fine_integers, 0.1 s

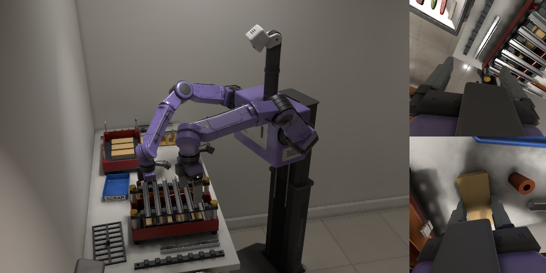R 597 -111 904, 0 0 -100, -17 -98 0, 50. L 601 301 1162, 0 0 -100, 0 -100 0, 94. Base. Camera 1119 1344 1975, -43 -78 -46, -87 49 -1
59699,-11125,90413,-31282,2723,-8,4959,60124,30058,116191,-31416,-1,6,9400,0,0,0

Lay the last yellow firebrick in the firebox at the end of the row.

59722,-11260,91796,-31290,2720,-7,3954,60135,30064,116183,-31411,-1,11,9400,4,0,1
